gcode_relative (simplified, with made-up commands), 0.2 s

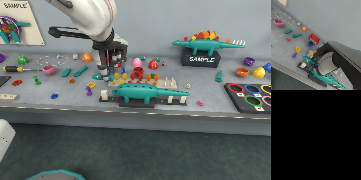R 342 -420 140, -1 1 -100, 98 -18 -1, 15, tips 24 47 176, 34 83 178, 11 84 177, -14 61 80, -31 60 72. Base. Camera -174 -465 491, 75 -10 -65, -12 -99 1

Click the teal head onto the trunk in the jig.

G91 G1 X-0.6 Y0.1 Z-24.6 A0.0 B0.0 C0.0 S0.2
M100 (thumb) -1.2 0.0 0.0
M100 (base) 0.1 0.4 0.0
